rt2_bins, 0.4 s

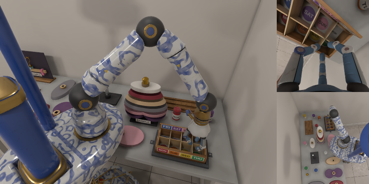R 334 -376 93, 2 -1 -100, 45 -89 2, 28, tips 0 -17 147, 22 11 148, -22 11 148. Base. Camera -186 -475 740, 62 51 -60, 63 -78 -2

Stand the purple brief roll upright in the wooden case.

0 179 132 168 116 123 179 224 128 128 128 121 126 126 135 125 127 128 128 128
